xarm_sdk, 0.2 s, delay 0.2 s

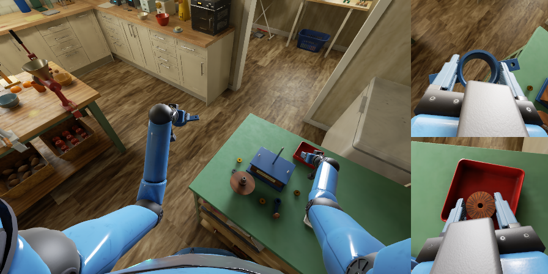R 654 -545 32, 69 -15 -71, -22 -98 -1, 54. L 660 160 301, 70 -7 -71, -10 -100 0, 74. Base. Camera 108 4 864, 61 4 -79, 6 -100 0
right.set_servo_cartesian([653.8, -545.4, 32.0, -179.6, -44.8, -13.0])
right.set_gripper_position(492)
left.set_servo_cartesian([659.5, 159.9, 301.5, -179.8, -44.8, -5.7])
left.set_gripper_position(665)
base.move(0.0, 0.0, 0.0)

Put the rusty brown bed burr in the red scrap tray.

right.set_servo_cartesian([652.7, -545.2, 27.4, -179.5, -44.8, -13.1])
right.set_gripper_position(682)
left.set_servo_cartesian([657.8, 160.1, 303.6, -179.7, -45.0, -5.8])
left.set_gripper_position(540)
base.move(0.1, 0.0, 0.0)
